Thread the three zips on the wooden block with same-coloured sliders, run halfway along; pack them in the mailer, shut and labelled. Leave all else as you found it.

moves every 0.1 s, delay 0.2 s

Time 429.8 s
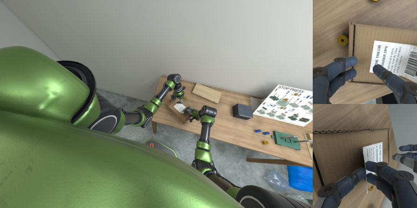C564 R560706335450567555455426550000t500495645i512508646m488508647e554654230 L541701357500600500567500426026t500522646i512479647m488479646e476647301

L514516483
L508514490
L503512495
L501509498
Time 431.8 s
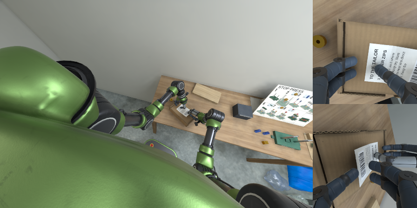C564 R569701326450567555455426550016t500481645i512515646m488515647e554654226 L548709350501600499567499426028t500525646i512479647m488479646e477648299

R525479471
R513488484
Rt500501500 Lt500496499
hold
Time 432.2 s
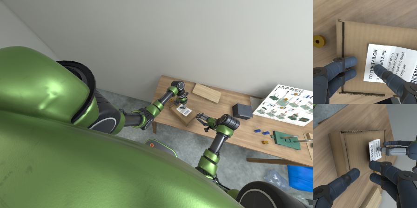C564 R579693314450567555455425550015t500483645i512515647m488515647e552654222 L548709350501600499567499426027t500523646i512479647m488479646e477648300

hold
hold
hold
hold
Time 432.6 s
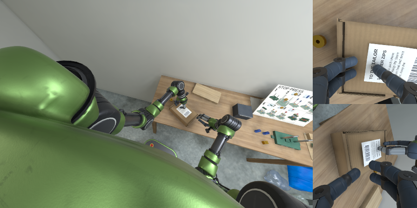C564 R580692314450567555455426550014t500484645i512515647m488515647e552654221 L548709350501600500567499426025t500522645i512479646m488479646e477648299

R498500500
hold
Li500499501
hold
Lt500498500
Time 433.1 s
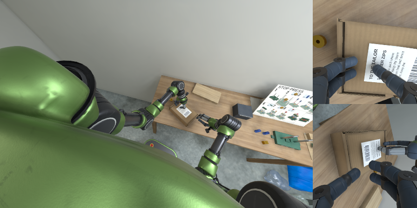C564 R580692314450567555455426550014t500484645i512515647m488515647e551654221 L548709350501600500567499426025t500522645i512479646m488479646e477648299

hold
Li500498501
L499501500501500501500
L501498500503500503500t500499500
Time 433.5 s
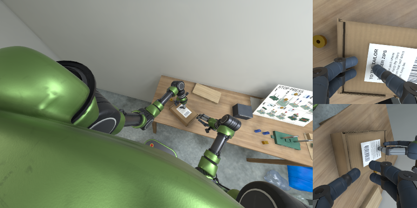C564 R580692314450567555455426550014t500484645i512515647m488515647e551654221 L548709350501600500567499426025t500521645i512480646m488479646e477648299

L506496495503500504500
L513495487
L518495480t500501500
L521498475501500500500i500501499
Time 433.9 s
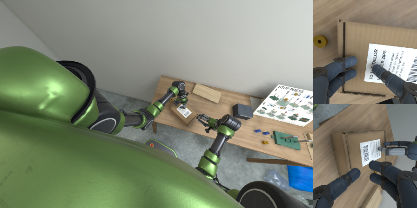C564 R580692313450567555455426550014t500484645i512515647m488515647e551654221 L548709349498600502567502426024t500520645i512479647m488479646e478648299

L518501478t500502500
L512505484
L508505489
L508504490
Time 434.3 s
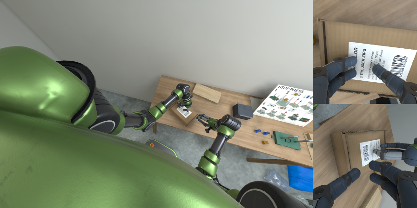C564 R580692313450567555455426550014t500484645i512515647m488515647e551654221 L554708342497600503567504426025t500521645i512479647m488479646e480648296

L510502487
L512502485
L512502485t500504502
L512501485t500505502
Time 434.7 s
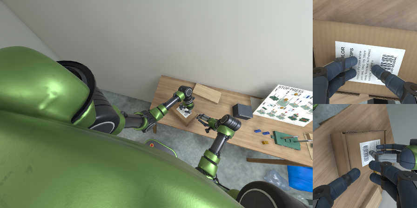C564 R580692313450567555455426550014t500484645i512515647m488515647e552654221 L558709339497600503567504426023t500519644i512479646m488479646e481648295

L509502487
L505502492t500506502
Lt500506502
Lt500507502
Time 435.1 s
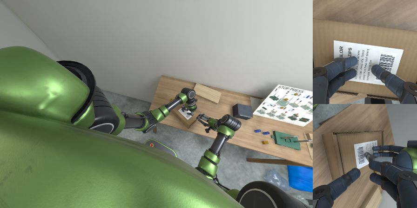C564 R580692314450567555455426550014t500484645i512515647m488515647e551654221 L562709334498600503567504426023t500519645i512479646m488479646e482648294

hold
Lt500508502
Lt500508503
hold
R500499499t500496500i500504500m500504500 Lt500508503
R501496496t500488500i500512500m500512500 L499499498
R503492491t500480500i500520500m500520500 L500495497
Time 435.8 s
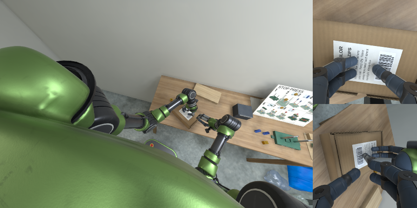C564 R580692314450567555455426550014t500484645i512515647m488515647e552654221 L563709334498600503567504426025t500521645i512479646m488479646e483648294

R505487484t500480500i500520500m500520500 L502492495
R506483479 L505491492t500503500
R507479475 L509492488t500496498
R507478474t500498500 L512497485t500494498
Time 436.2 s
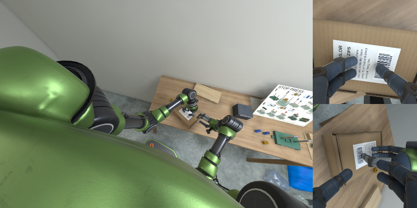C564 R581690311450567555455426550047t500467646i512531647m488531647e551654220 L563708333497600503567504426031t500528648i512479646m488479646e482648294

R507478474 L512503485
R507480475 L510508487
R507482479 L507509491
R505486483 L503509495
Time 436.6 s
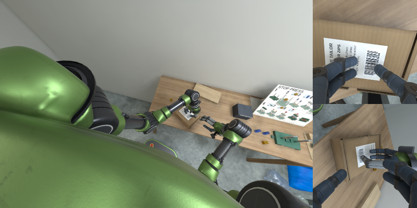C564 R583683303450567555455426550060t500461646i512538647m488538647e548654218 L567707329497600503567504426027t500523646i512479646m488479646e484647293

R503489488
R501493491 L499503500
R500496495
hold
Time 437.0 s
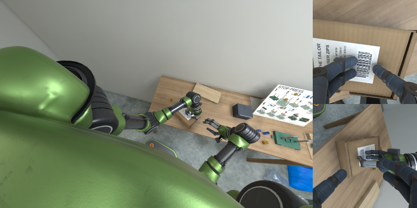C564 R586678297450567555455426550060t500461646i512538647m488538647e547654217 L569709327497600503567504426025t500521645i512479646m488479646e485647293

hold
hold
L498498501t500502500
L496495502
L494494505
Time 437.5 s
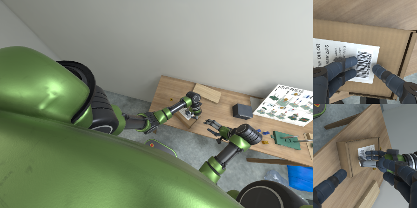C564 R586677296450567555455426550060t500461646i512538647m488538647e547654217 L569709327498600503567504426025t500521645i512479646m488479646e485647293

L492496507
L492502507t500499500
L494507504
hold
